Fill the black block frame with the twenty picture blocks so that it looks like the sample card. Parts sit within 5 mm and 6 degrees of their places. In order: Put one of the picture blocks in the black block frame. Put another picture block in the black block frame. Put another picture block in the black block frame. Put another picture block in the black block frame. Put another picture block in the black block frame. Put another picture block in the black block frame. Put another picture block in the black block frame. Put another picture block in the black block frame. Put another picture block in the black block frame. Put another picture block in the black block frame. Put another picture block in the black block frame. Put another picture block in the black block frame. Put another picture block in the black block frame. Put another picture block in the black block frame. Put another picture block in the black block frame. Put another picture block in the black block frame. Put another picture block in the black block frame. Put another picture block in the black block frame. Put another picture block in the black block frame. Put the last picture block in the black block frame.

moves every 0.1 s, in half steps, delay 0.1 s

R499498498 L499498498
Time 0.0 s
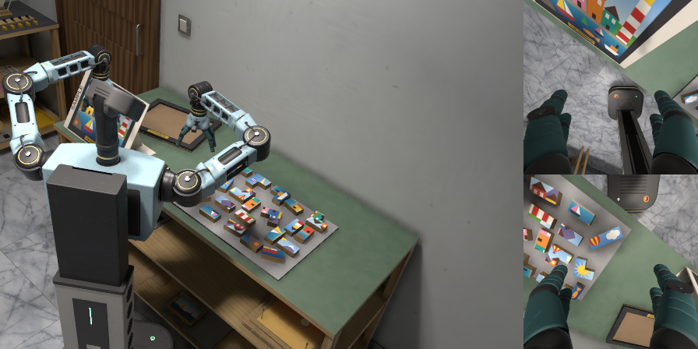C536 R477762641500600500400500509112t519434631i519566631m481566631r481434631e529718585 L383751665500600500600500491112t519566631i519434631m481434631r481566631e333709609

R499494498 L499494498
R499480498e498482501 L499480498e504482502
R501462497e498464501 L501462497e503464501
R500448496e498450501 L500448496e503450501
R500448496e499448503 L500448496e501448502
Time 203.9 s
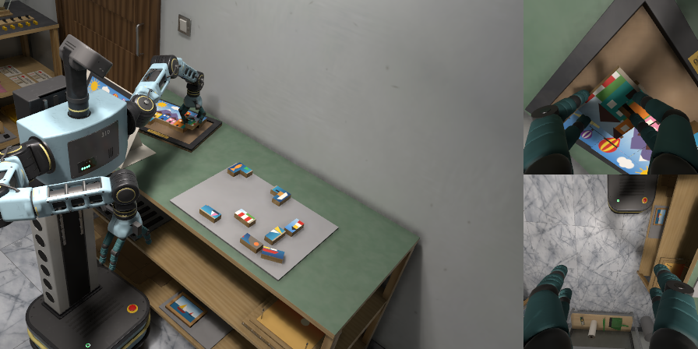C536 R443751488500600500557500582112t519434631i519566631m481566631r481434631e370708470 L461807760500600499407500464055t518535631i519464631m481464631r481536631e436714698

Li498512498m498513498r498487498
Li498512498m498513498r498487498
Li498512498m498513498r498487498
Li498513498m498513498r498487498
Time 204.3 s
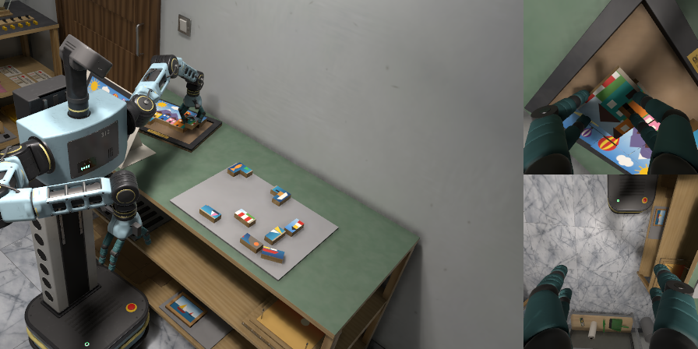C536 R444752487499600500557500582112t519434631i519566631m481566631r481434631e370708470 L462807759500600500407500464056t518535631i519464631m481464631r481536631e436714698

Li498513499m498513498r498487498
Li498512499m498513498r498487498
Li498512499m498513498r498487498
Li498513498m498513498r498487498
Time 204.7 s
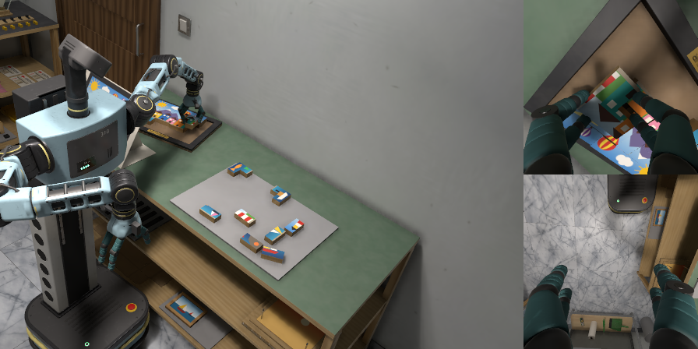C536 R444752488500600500557500582112t519434631i519566631m481566631r481434631e370708470 L461807760500600500407500464056t518535631i519464631m481464631r481536631e436714698

Li498513498m498513498r498487498
Li498513498m498513498r498487498
Li497513498m498513498r498487498
Li497512498m497513498r497487498
Li497512498m497513498r497487498
L497500497i497512498m497513498r497487498
L494504494i497513499m497513498r497487498
L492506491i497513499m497513498r497487498
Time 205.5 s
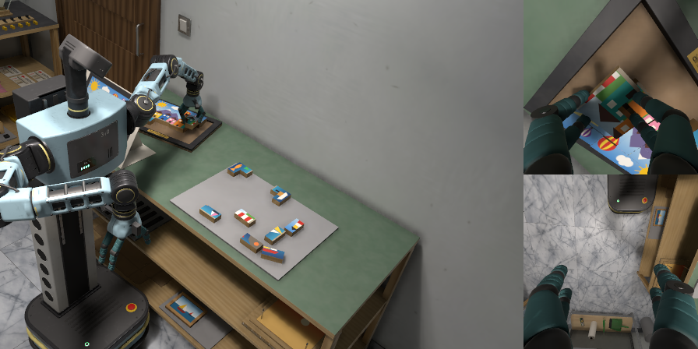C536 R444752488500600500557500582112t519434631i519566631m481566631r481434631e370708470 L461807759500600500407500464056t518535631i519464631m481464631r481536631e436714698

L493508493i497513499m497513498r497487498
L494508494i497513498m497513498r497487498
L496510499i497513498m497513498r497487498
L496512499i497513498m497513498r497487498
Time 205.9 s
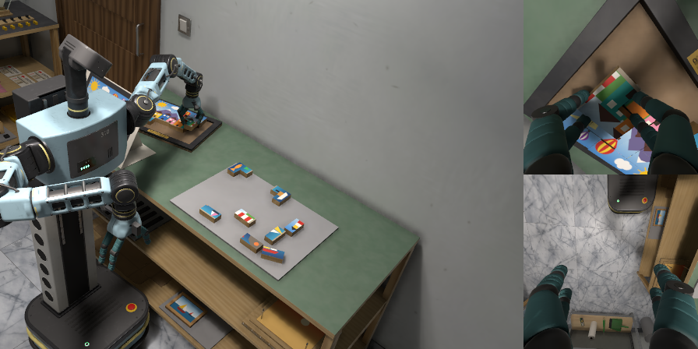C536 R444752488500600500557500582112t519434631i519566631m481566631r481434631e370708470 L461809758500600500407500464055t518535631i519464631m481464631r481536631e436714698

L497514500i497512498m497513498r497487498
L499514499i497512498m497513498r497487498
L499514499i497512498m497513498r497487498
L497510503i497513498m497513498r497487498
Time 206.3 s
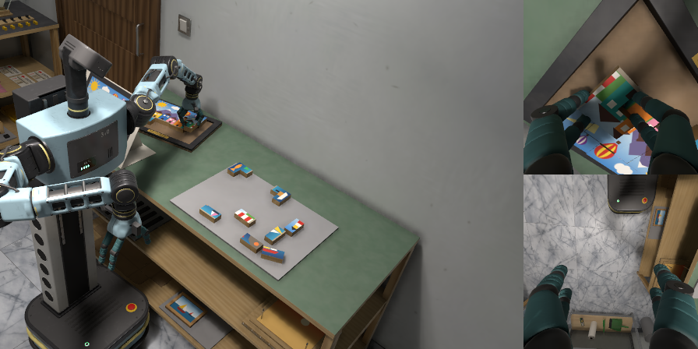C536 R444752488500600500557500582112t519434631i519566631m481566631r481434631e370708470 L461811758500600500407500464056t518535631i519464631m481464631r481536631e436716698

L494504508i497513498m497513498r497487498
L493500513i497513498m497513498r497487498
Lt501493499i497512498m497513497r497487497
L496498504i497512498m497513497r497487497
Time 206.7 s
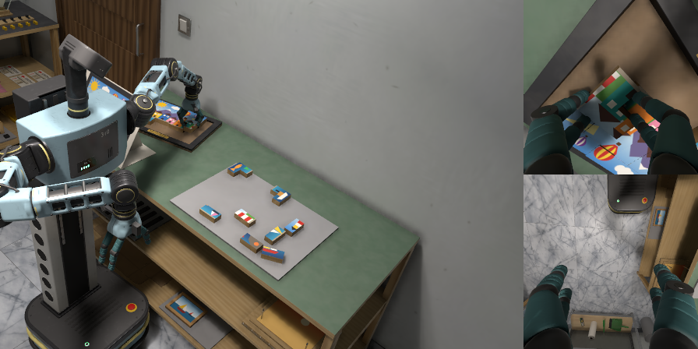C536 R444752488500600500557500582112t519434631i519566631m481566631r481434631e370708470 L460812760500600500407500464056t518535631i519464631m481464631r481536631e436718698

Li497512498m497513498r497487497
Li497513498m497513498r497487498
Li497513498m497513498r497487498
Li497513498m497513498r497487498
Li497513498m497513498r497487498
Li497513498m497513498r497487498
Li497511499m497511499r497488499
Lt500497500i499505500m499505500r499495500
Lt500501500i500499500m500499500r500501500
Lt500503500i500498500m500498500r500503500
Lt500504500i500496500m500496500r500504500
hold
